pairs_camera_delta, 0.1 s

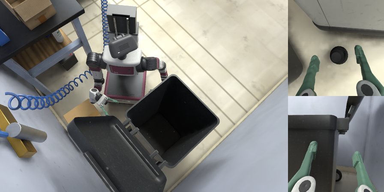R -231 88 1418, 73 52 -45, -61 79 -7, 100. L 81 10 2030, -52 40 75, -29 -91 29, 100. Camera 2014, 4 -31 -95

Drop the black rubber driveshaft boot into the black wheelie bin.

R: position x=+0 y=+0 z=+0 rotation rx=+0.0 ry=+0.1 rz=+0.0 | L: position x=-4 y=+9 z=+26 rotation rx=+0.2 ry=+0.5 rz=-0.3 grip=-20
